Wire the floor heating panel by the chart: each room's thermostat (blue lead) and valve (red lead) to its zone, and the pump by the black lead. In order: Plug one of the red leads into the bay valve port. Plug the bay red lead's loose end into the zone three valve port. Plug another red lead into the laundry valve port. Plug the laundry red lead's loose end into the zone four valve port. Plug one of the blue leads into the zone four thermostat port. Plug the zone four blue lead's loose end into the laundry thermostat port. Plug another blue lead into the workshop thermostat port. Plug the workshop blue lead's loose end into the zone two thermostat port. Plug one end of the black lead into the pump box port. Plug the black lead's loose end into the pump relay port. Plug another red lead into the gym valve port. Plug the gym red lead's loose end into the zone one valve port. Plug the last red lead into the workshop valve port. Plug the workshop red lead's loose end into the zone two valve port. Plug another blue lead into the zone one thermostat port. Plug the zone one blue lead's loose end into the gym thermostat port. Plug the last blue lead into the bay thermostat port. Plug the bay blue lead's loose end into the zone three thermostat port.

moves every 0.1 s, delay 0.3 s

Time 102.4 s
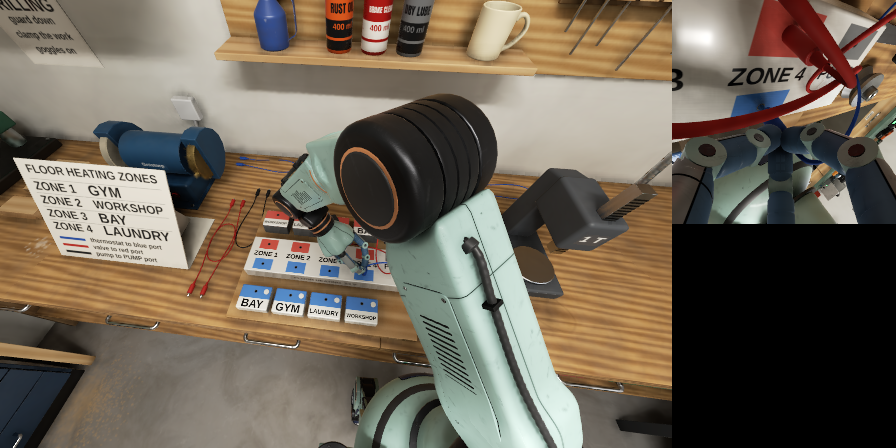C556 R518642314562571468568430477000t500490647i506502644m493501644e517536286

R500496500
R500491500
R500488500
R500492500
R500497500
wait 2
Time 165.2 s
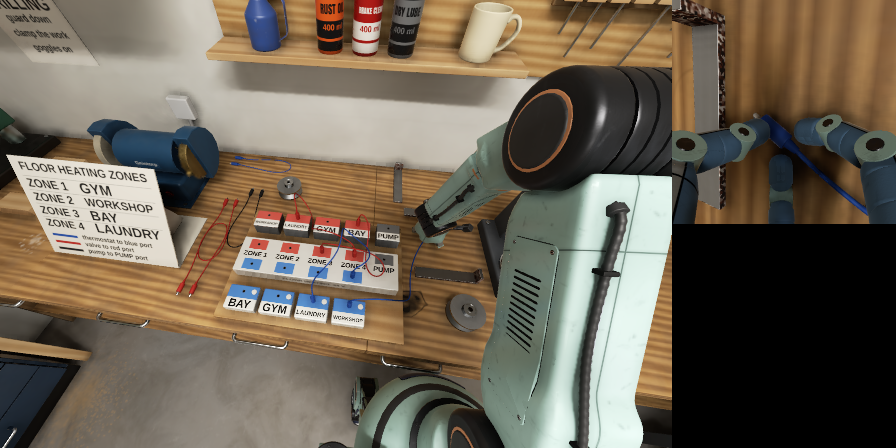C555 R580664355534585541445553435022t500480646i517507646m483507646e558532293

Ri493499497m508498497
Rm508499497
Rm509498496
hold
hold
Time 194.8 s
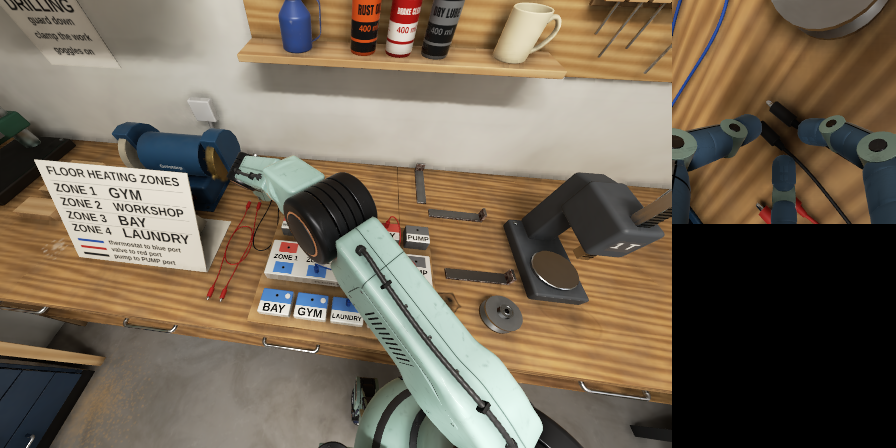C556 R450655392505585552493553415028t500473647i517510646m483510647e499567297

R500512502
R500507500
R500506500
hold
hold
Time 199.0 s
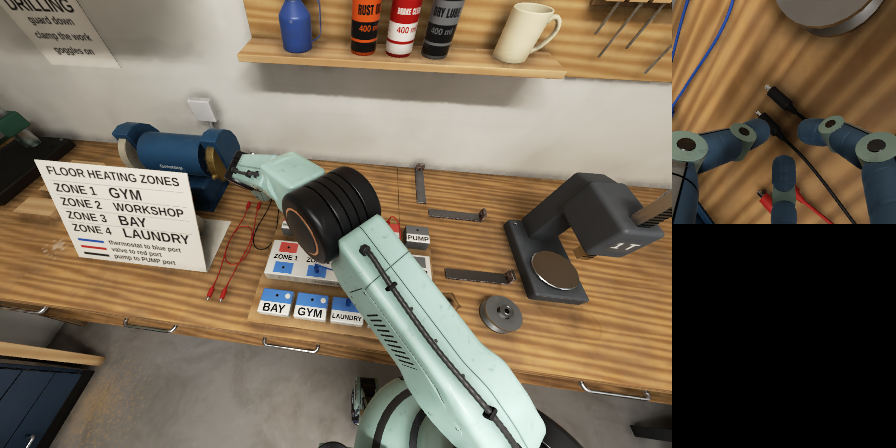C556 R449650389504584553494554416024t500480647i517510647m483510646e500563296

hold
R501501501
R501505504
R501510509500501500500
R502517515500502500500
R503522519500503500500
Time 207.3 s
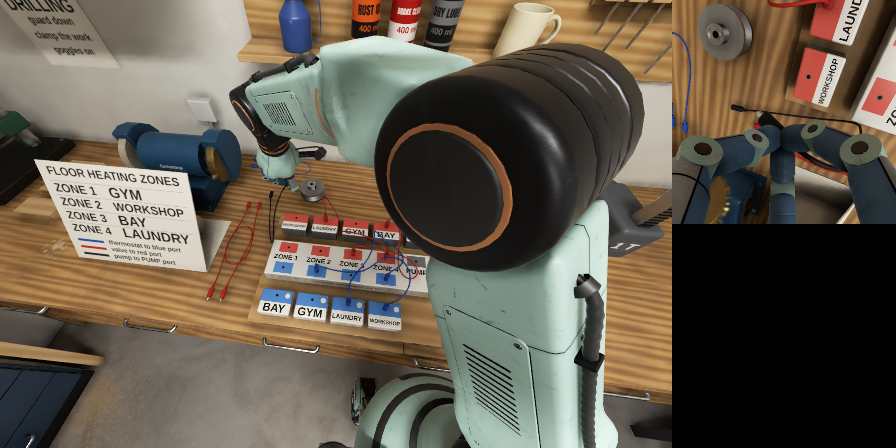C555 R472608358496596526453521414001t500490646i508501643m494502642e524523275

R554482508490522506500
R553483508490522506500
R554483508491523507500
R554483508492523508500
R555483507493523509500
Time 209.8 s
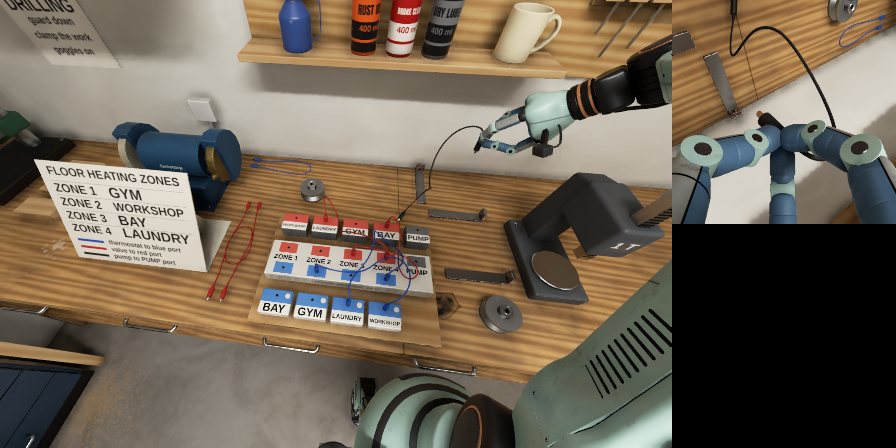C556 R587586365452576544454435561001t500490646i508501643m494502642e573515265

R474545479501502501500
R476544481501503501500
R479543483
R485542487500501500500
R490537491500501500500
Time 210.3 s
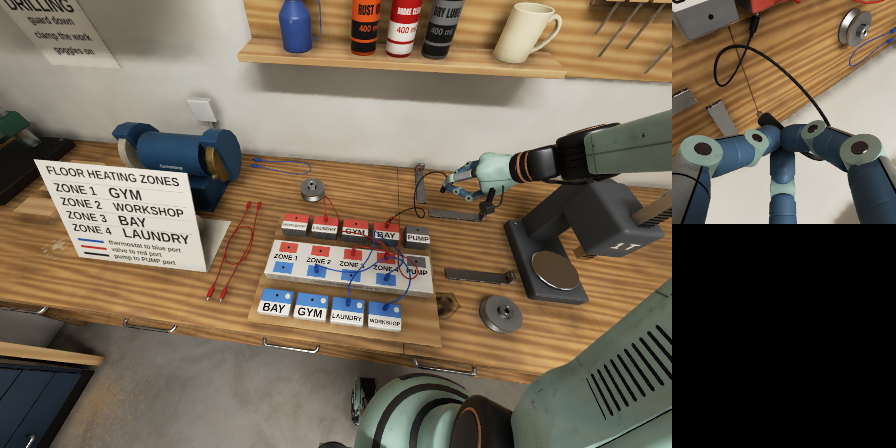C556 R572610354453574549458433561001t500490646i508501643m494502642e568513262

R495531495
R498525497
R499518499
R500510500
R500505500
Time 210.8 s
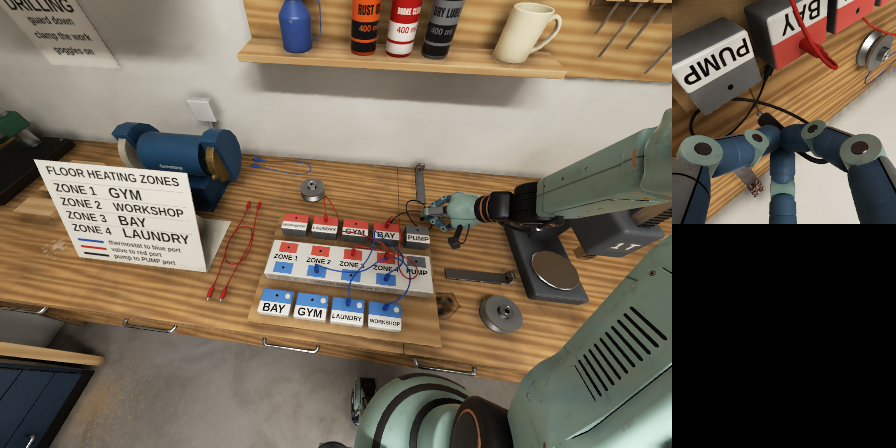C556 R565631348454573550460432562001t500490646i508501643m494502642e570517269

hold
hold
hold
hold
hold
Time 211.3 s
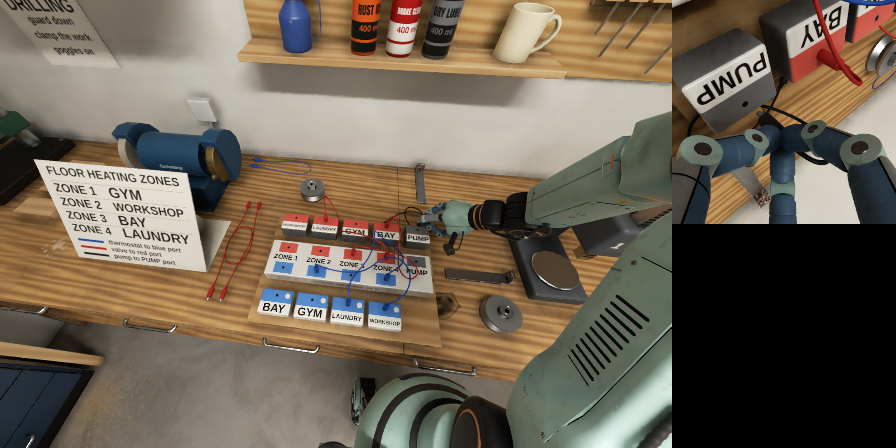C556 R565637348454573550460432562001t500490646i508501643m494502642e572519273

R501502500
R502504499
R502507499500500501500
R502508499
R501508500
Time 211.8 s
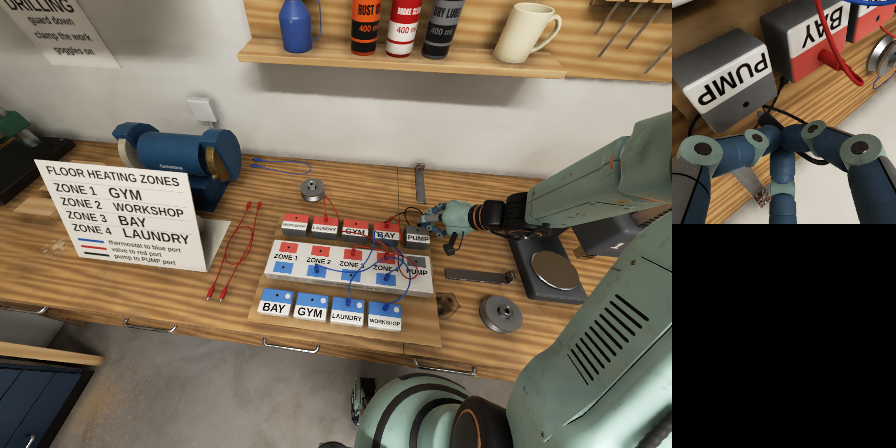C556 R565637348454573550460432562001t500490646i508501643m494502642e572519273

R500506500
R500504500
R500503499
hold
R500502500
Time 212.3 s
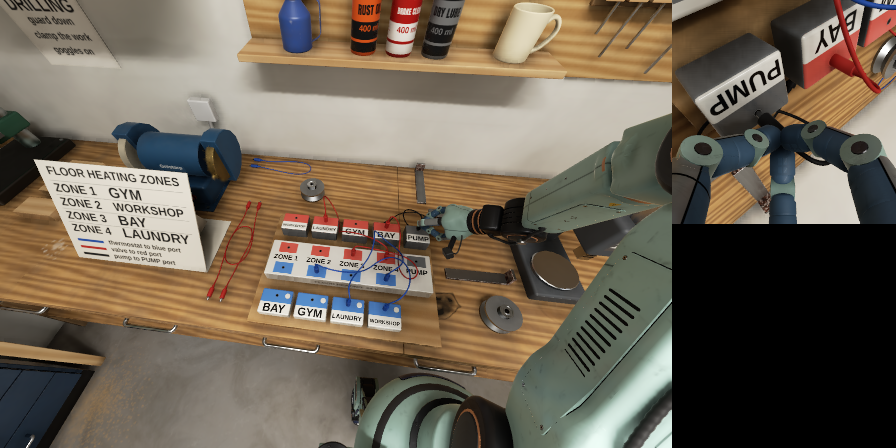C556 R565641348453573550461432562001t500490646i508501643m494503642e574521276

hold
hold
R500502500
R500504500
R501506500
R501506499500500500500
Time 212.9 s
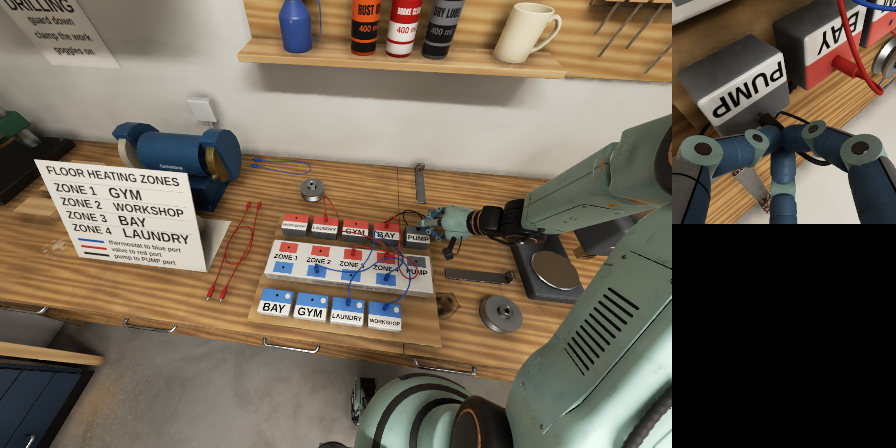C556 R566641348453572551461432561001t500490645i508501643m494503642e574522276

R500507500
R500508500t500491503
Rt500486505
Rt500482505
Rt500495502
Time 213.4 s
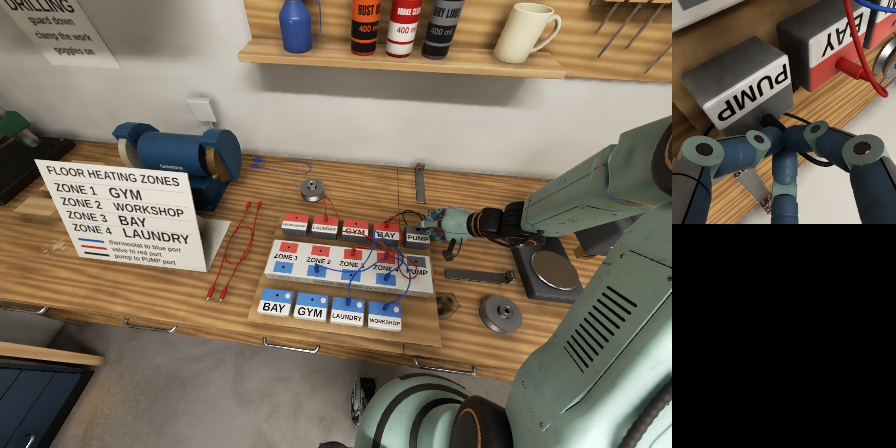C555 R566643348453572551461431561001t500492645i509503643m494505642e575522277

Rt500505499
Rt500510498
R500501500
R500499500
R500498500
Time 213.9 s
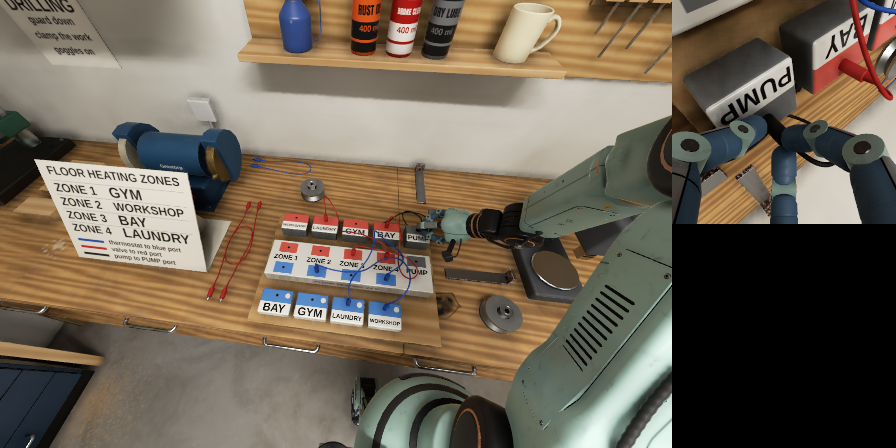C555 R566643347453572551461431561009t500479649i509502643m494504642e575523278

R500498500
hold
Rt500502498
Rt500503497
Rt500504496
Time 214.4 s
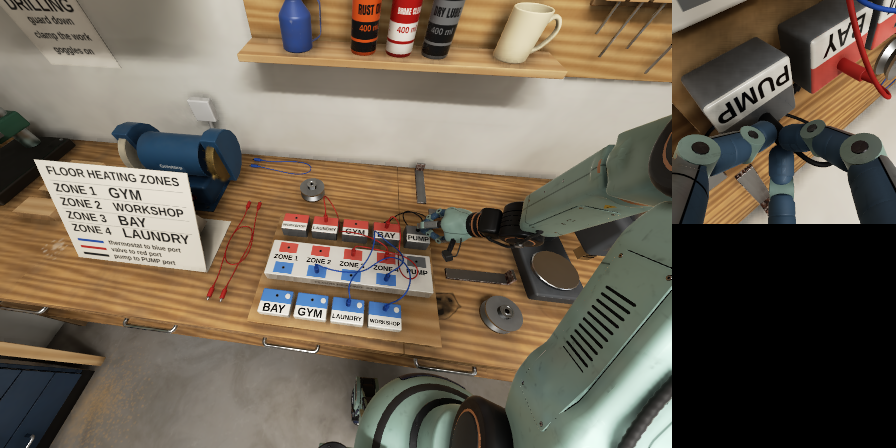C556 R566643347453572551461431561004t500485648i508500643m493501641e575522277

Rt500494500i507508503m494506504
Rt500492501i513512505m486512507
Ri514514505m484513507
Rt500498501i508508503m491507504
Ri500502500m499500500
Rt500501500i497498500
hold
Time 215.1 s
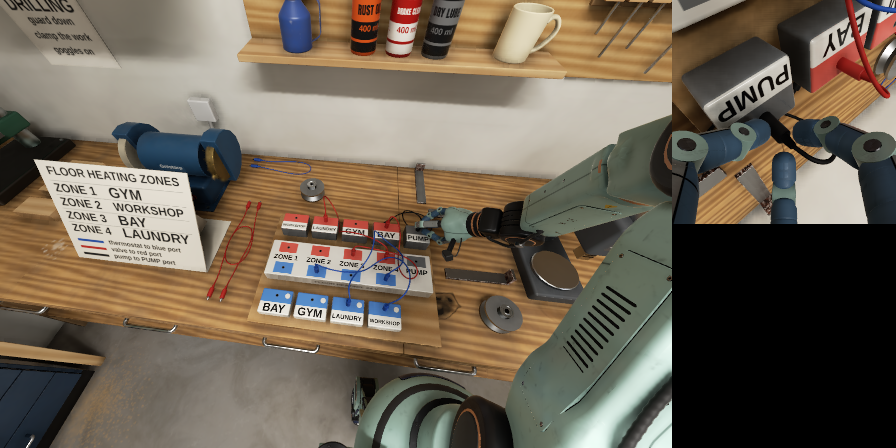C556 R566643347453572551461431561024t500479647i518509647m483510647e575522277

R500499500
R501497498
R503494496
R507489493
R509484491
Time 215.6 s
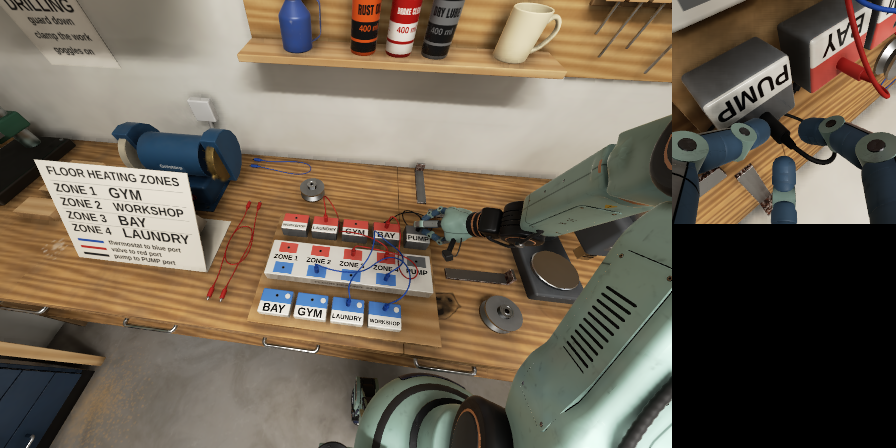C556 R566643347453572551461432561025t500480647i517510647m482510647e575522277

R512478488
R513475486500501500500
R512473488498503499500
R507474493496507497500
R501476501491513494500
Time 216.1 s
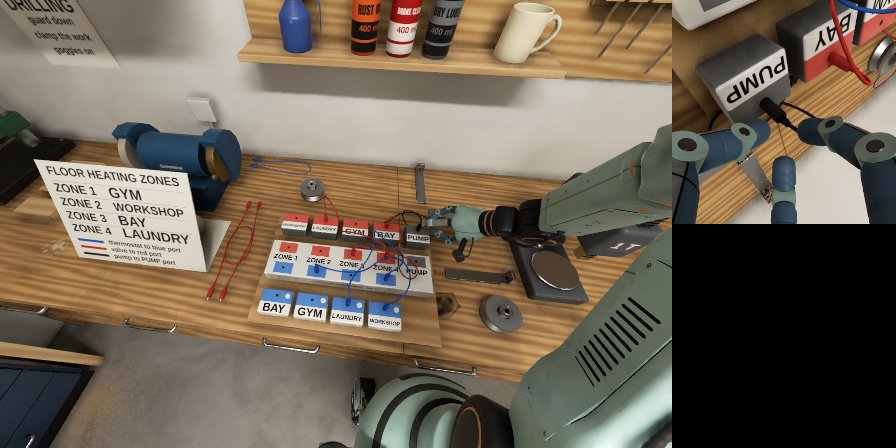C556 R570635343453572551461431561024t500480647i517510647m482510647e574518270

R494478508488518492500
R490482514487519492500
R489486517488520494500
R489489518488520495500
R488490519488521496500
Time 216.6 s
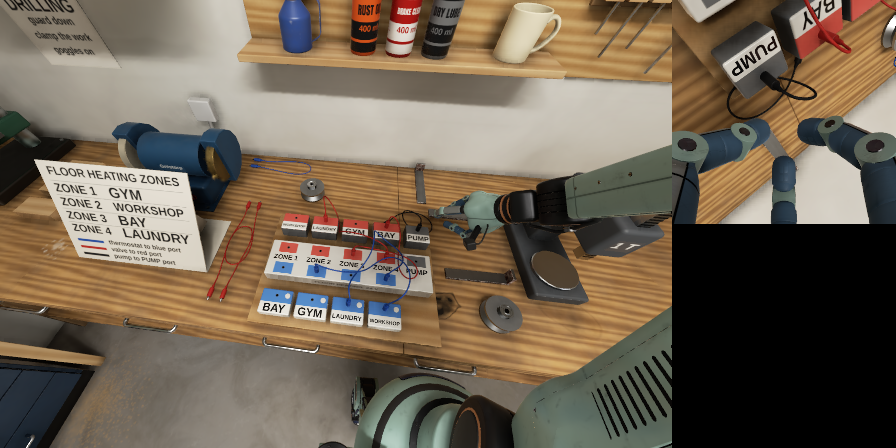C556 R572622341469581549469442576024t500480647i517510647m482510647e564510255

R487490520487523497500
R486491520487525498500
R485491523485528499500
R483492528482533501500
R484500530479533504500
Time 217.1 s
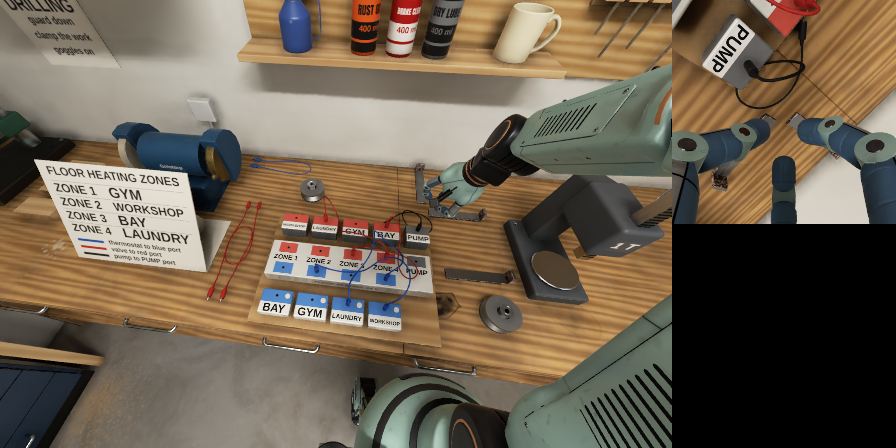C556 R567616350493593535497465593024t500480647i517510647m482510647e558510257

R485512528478531508500
R487529524477528512500
R489544521476525517500
R492554518478520519500
R494557514482516519500
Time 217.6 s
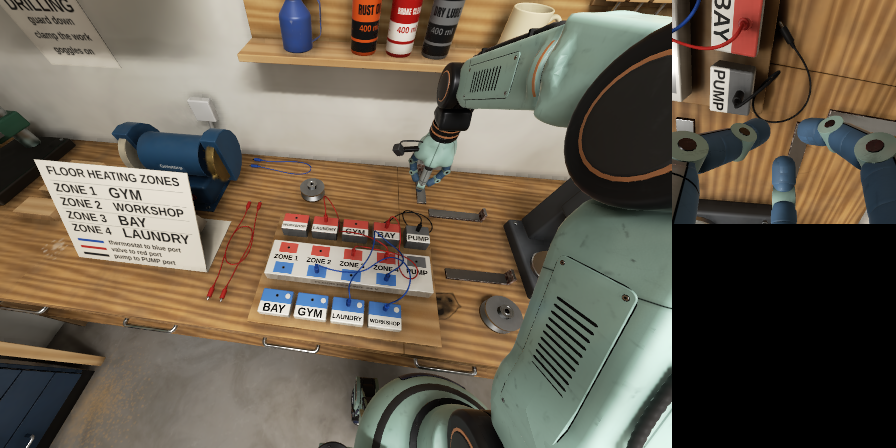C556 R559615363499600502550499586024t500480647i517510647m482510647e556522280

R496552510486512516500
R497541506491508512500
R499529503496505508500
R499517501499503504500
R500509500
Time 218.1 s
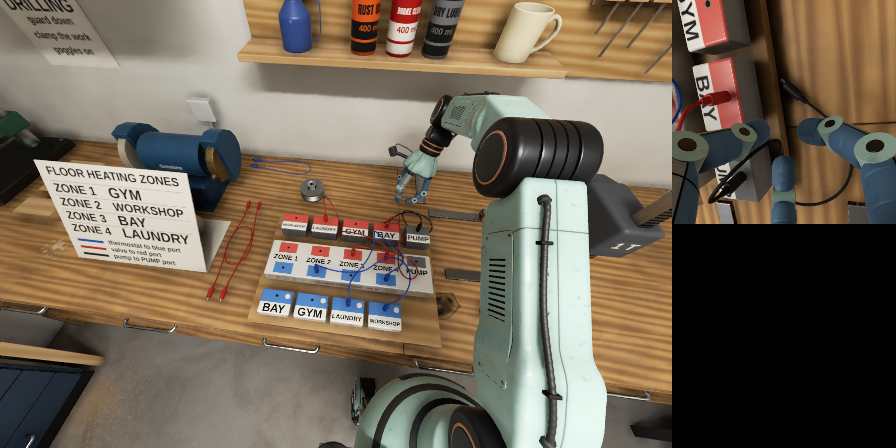C556 R553641371465589470569546556024t500480647i517510647m482510647e564555309

hold
R500501500500500500500
hold
hold
R498504498
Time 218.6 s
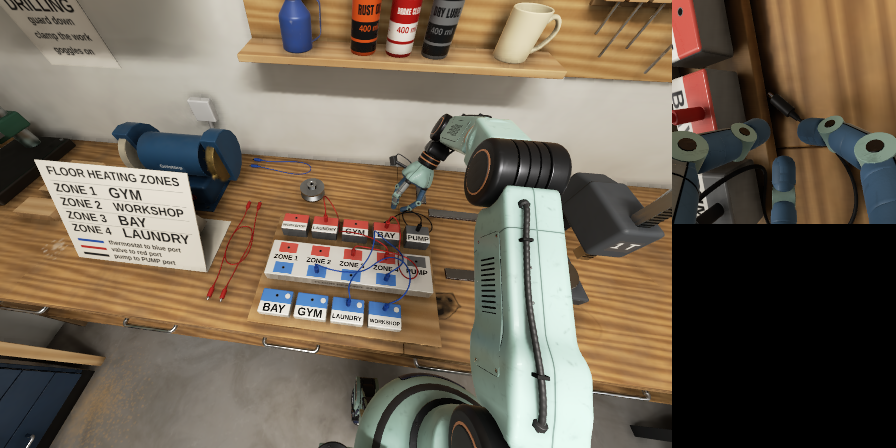C556 R552650372457585469568553551024t500480647i517510647m482510647e567563313

R495511495500501500500
R492520491
R490526490500501500500
R491527491
R495522495
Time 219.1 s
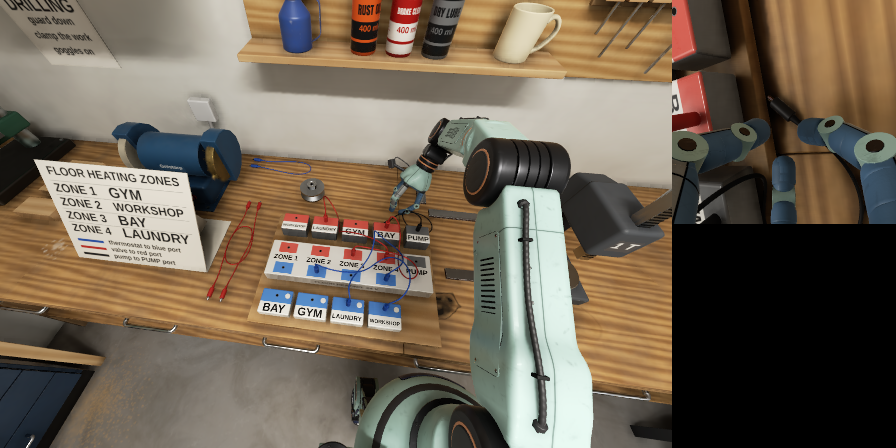C556 R551653371457585469568553550024t500480647i517510647m482510647e566563313

R498514499
R499508500
R499505500i501501500m501501500
hold
Rm501503501
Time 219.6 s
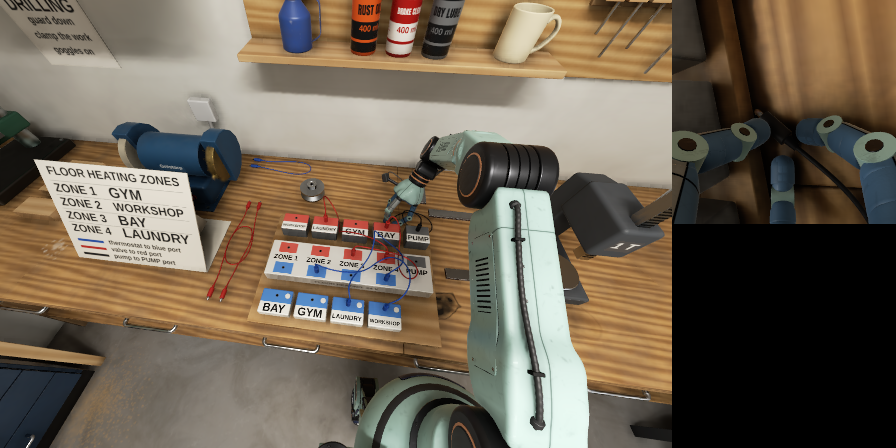C556 R548664368457585469569553550023t500480647i517508647m482509646e565565314

Ri501504501m500504501
Ri499502501m502502501
Ri485493493m516494493
hold
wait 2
Ri493499497m507498497
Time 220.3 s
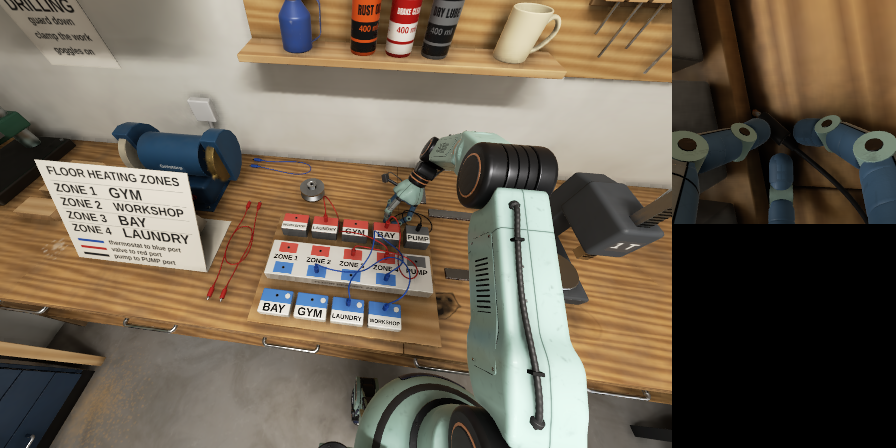C555 R548664368457585469569553550017t500480647i514506645m487506645e565566314

Ri492499497m508499497
Rm509498496
Rm509498496
hold
hold
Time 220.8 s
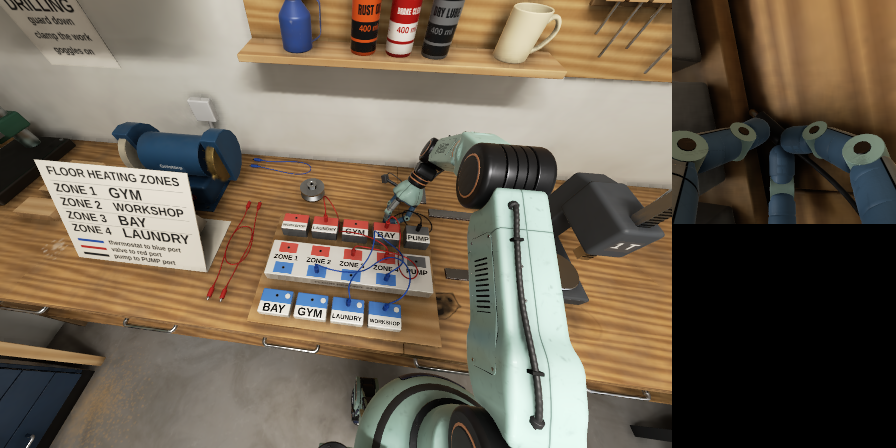C556 R548665368457585469569553550007t500480647i508502642m493502642e565566314

R500495500
R500488500
R500481500
R500478500
R500484500
hold
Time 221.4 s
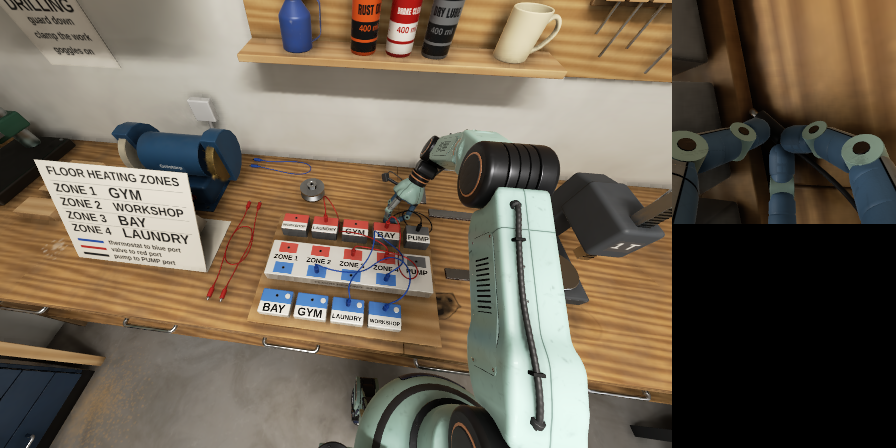C556 R548662368457585469569553550007t500480647i508502643m494502643e565564313

hold
hold
Rt500507500i484493489m514494490
Rm515493489
Rt500507500i484494489m515494489
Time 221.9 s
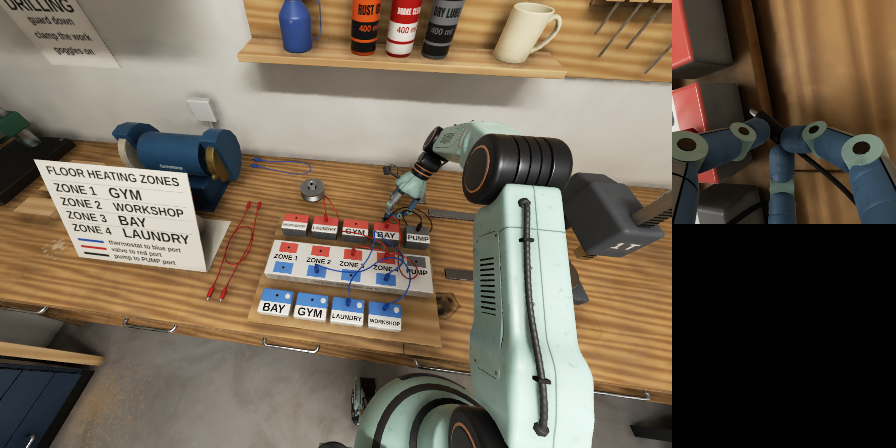C556 R548656368457585469569553550007t500480647i508502643m494502643e565561312

Rt500509498i484496489
Rt500511497
Rt500513495
Rt500513493
hold
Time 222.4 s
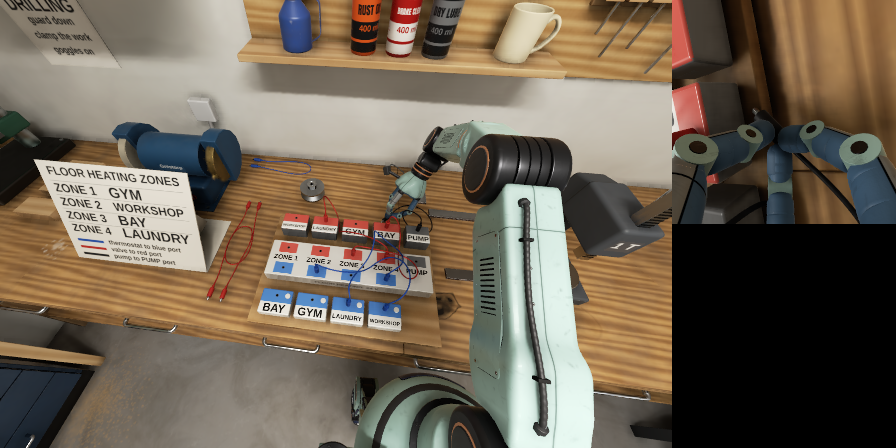C556 R548656368457585469569553550004t500484648i507500642m493500642e565561312

hold
hold
R501496500
R502491500501498499500
R505483500503493496500
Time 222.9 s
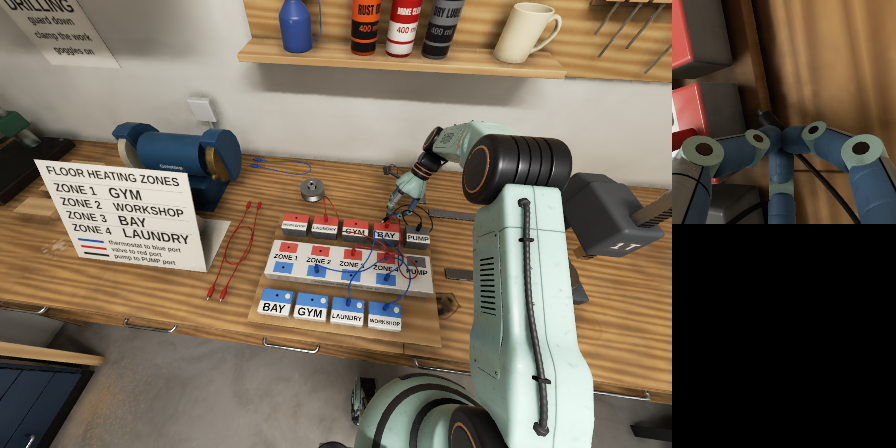C556 R548656368457585469569553550001t500490645i508502643m493502643e565561312

R509475501506488493500
R514465502510483491500
R519460501513478489500
R520459498516474488500
R519462493518472489500
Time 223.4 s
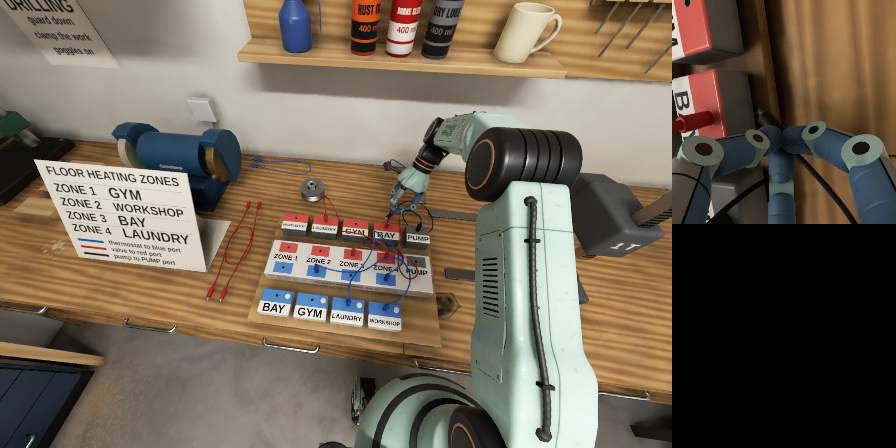C556 R550649368465588470566547558001t500490645i508502643m493502643e563556309

R517467484519471491500
R514473475520470493500
R510481466520471495500
R507486459520471497500
R505489456520471500500
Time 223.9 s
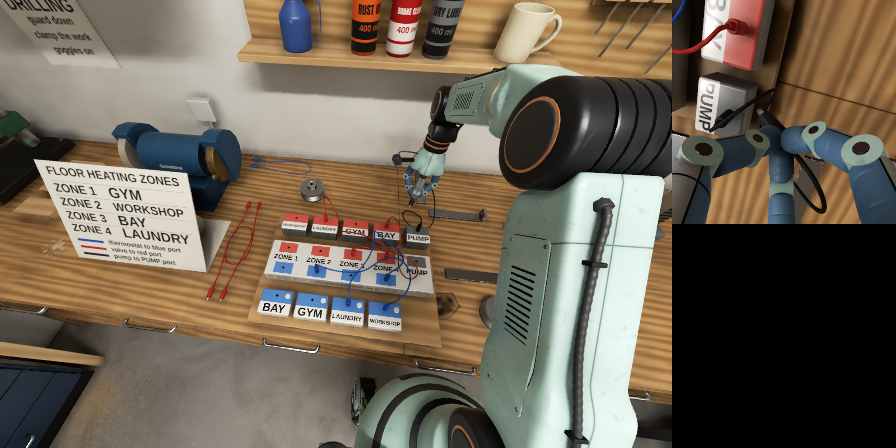C556 R561629366493599489536513593001t500490645i508502643m493502643e559532293

R505492456519471502500
R504495459517473504500
R501497465515476505500
R498500470514477506500
R496502472514476507500
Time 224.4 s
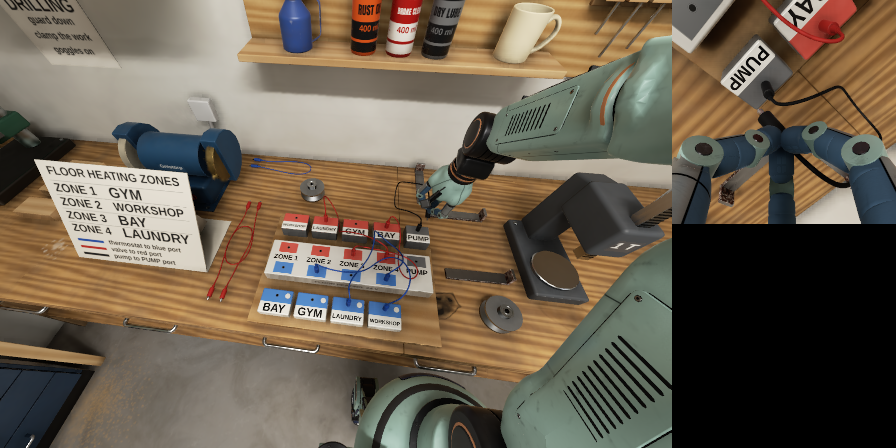C556 R565622346492597525482474595001t500490645i508502643m493502643e558511260

R494504474514476508500
R492509477513477509500
R492514481511479509500
R494519486508484508500
R496524490506489506500
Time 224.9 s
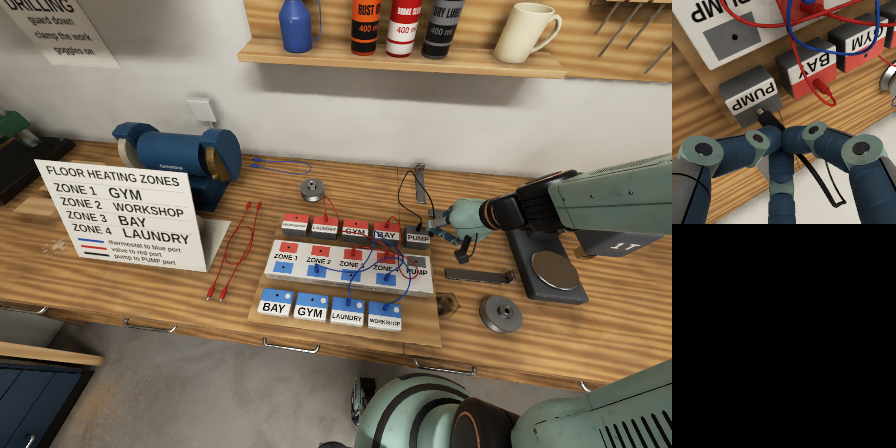C556 R562622329466584542450446568001t500490645i508502643m493502643e559507247

R497526494503494503500
R498524497
R499517499500499500500
R500511500
hold
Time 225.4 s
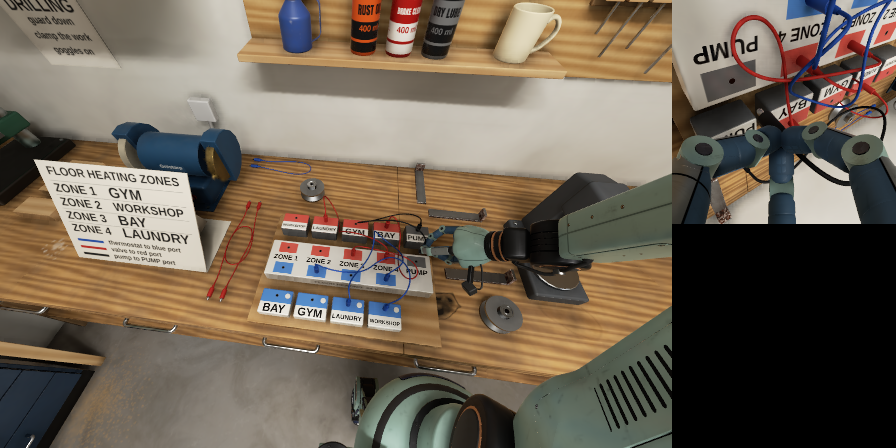C556 R559632322446573542443432546000t500490645i508502643m493502643e568512259

hold
hold
hold
hold
hold
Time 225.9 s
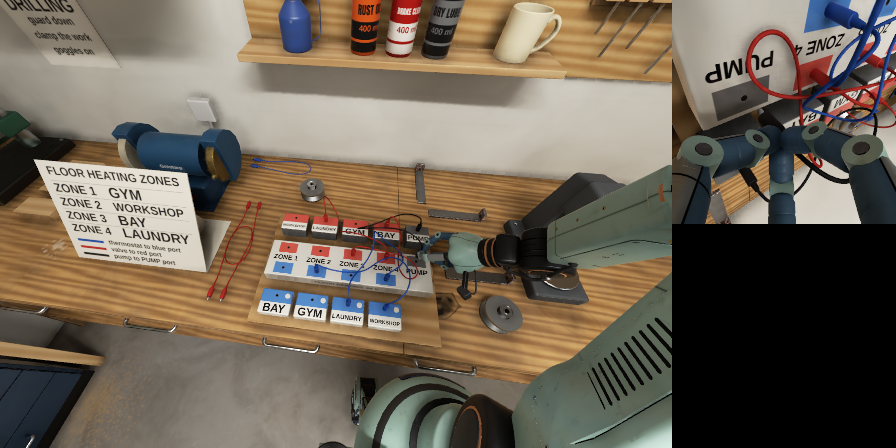C556 R559637322446573542443431545001t500490645i508502643m493502643e571514263

R501503499
R502506499501500501500
R503509499
R503510500501500501500
R501509500
R500507500
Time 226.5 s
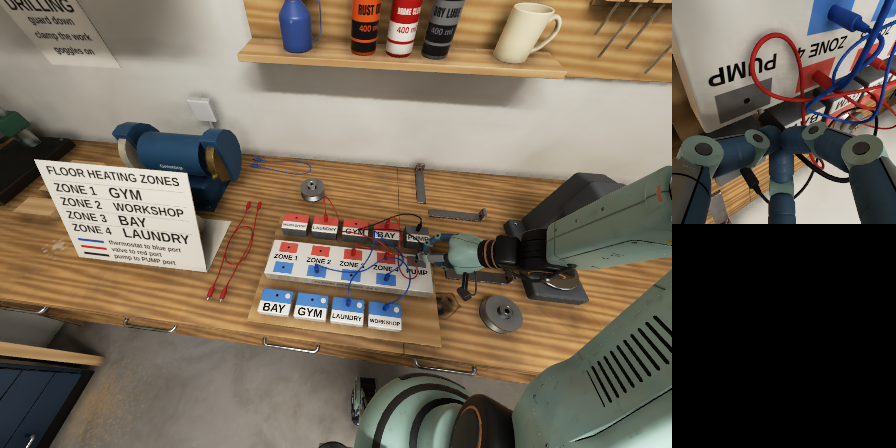C556 R559639322445572542443431545001t500490645i508502643m493502643e572515265

R499505499
R500503499t500494502
R500502500t500490503
Rt500487504
Rt500490503
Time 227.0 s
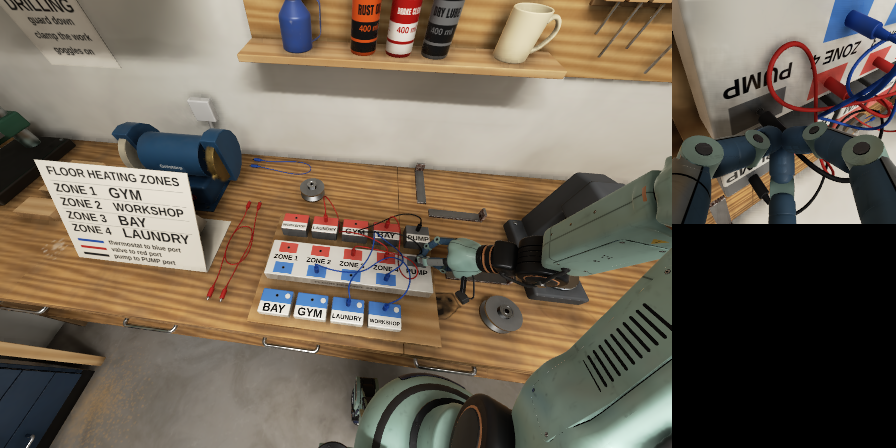C556 R560643322444571543444430544001t500491645i508502643m493502643e575517268

R500502500t500501500
Rt500507498
R500503500
R499504501
R500505501
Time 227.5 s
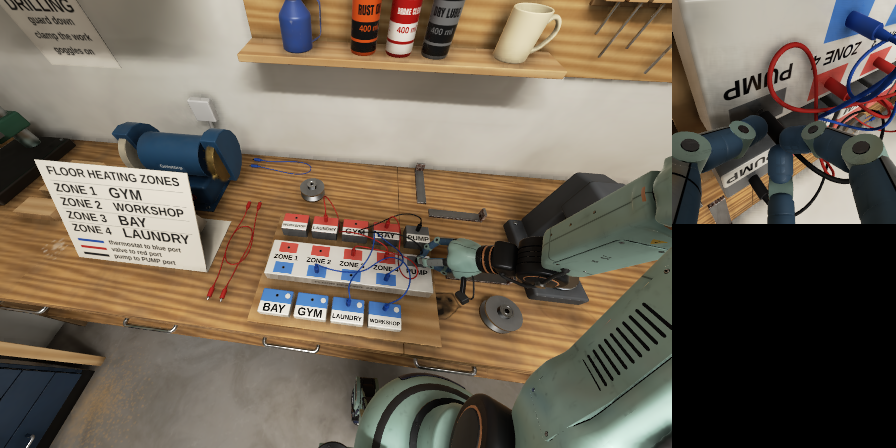C556 R560643322444571543444430544008t500478649i508501642m493501642e576518269

R500505500
R500506499
R500507500
hold
hold
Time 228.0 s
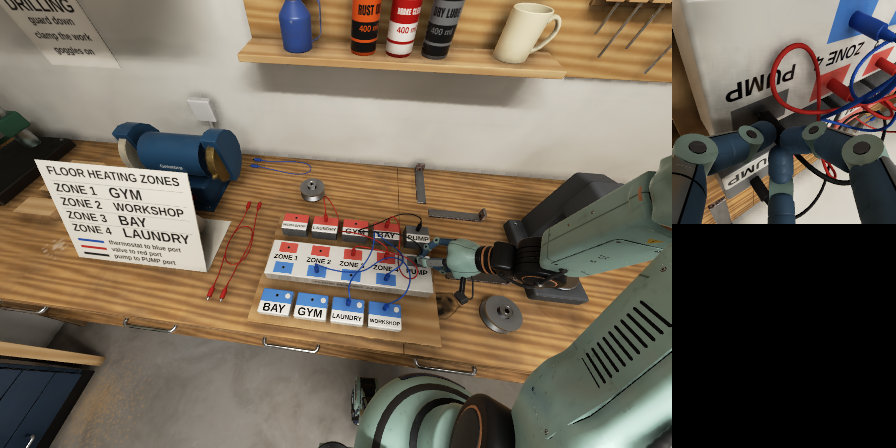C555 R560644322444571543444430544004t500485647i507502642m493502642e576518269

hold
R500501500
R500499500
R500498500
R500497500
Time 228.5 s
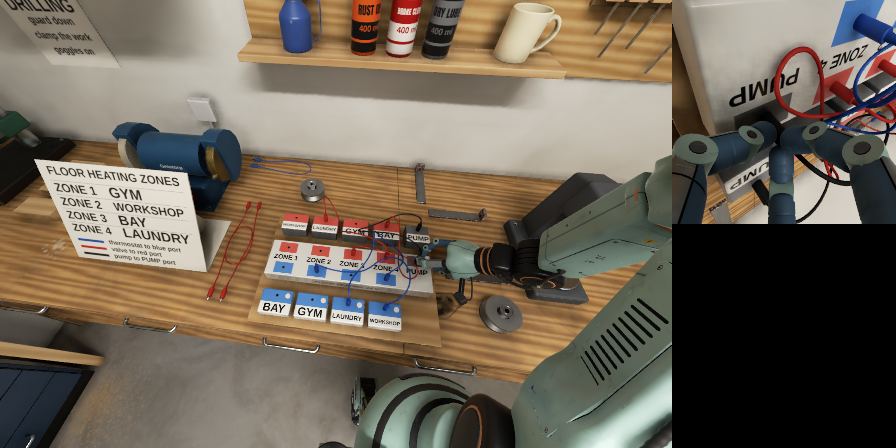C555 R560645322444571543444430544004t500485647i507502642m493502642e577519270

Rt500503499
Rt500505498
Rt500508497i484497490m516497490
Rt500510496
Rt500495499i505507503m495507503
Ri513512505m486513505
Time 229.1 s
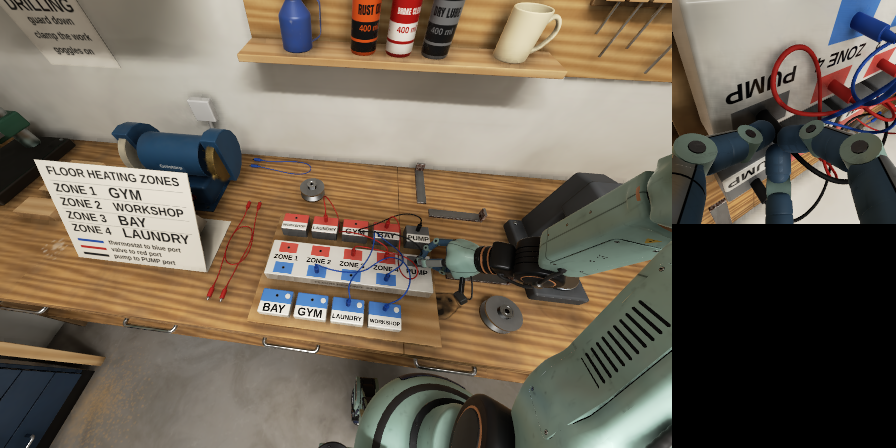C556 R560644322445571543444430544004t500484648i508499642m493499642e576518269

Rt500492500i515514506m485514506
Rt500497500i510509504m490509504
Ri502502501m498501501
Rt500501500i497498499m502498499
Rm503497499
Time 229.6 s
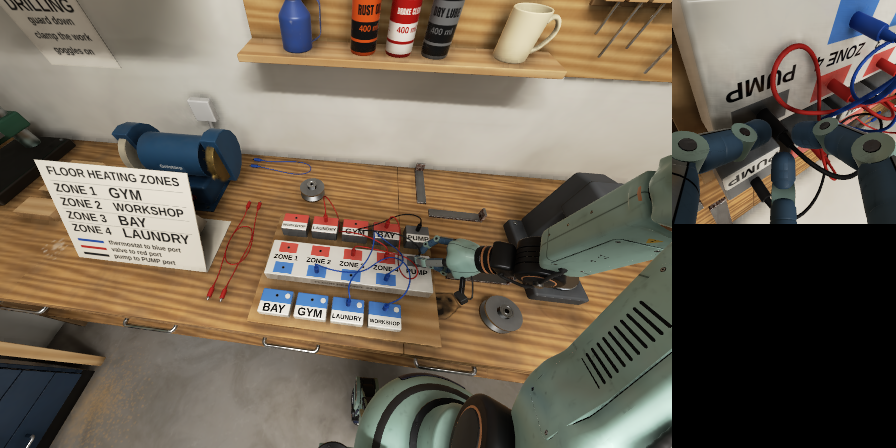C556 R560644322445571543444430544023t500480646i517509646m483510646e576518269

R500500499
R502498498i499499500
R504494497
R507489495
R510484492
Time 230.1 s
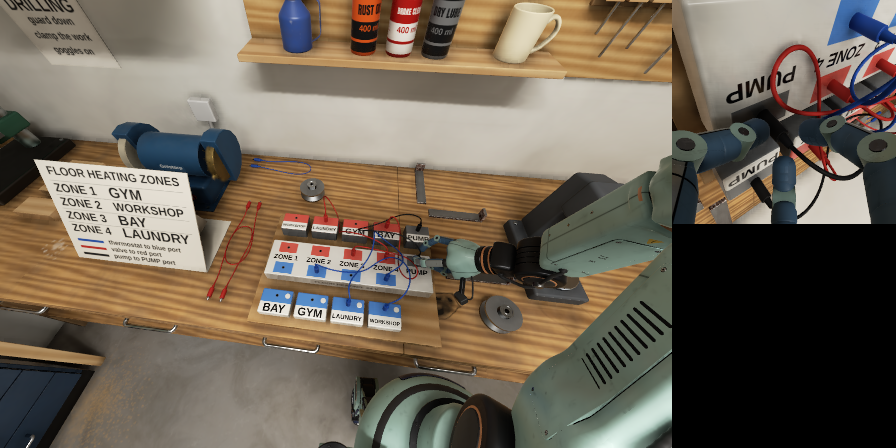C556 R560644322445571543444430544024t500480646i517511647m483510647e576518269

R514479490
R516475489
R510475491499498499500
R501476496498494498500
R487479504497489495500
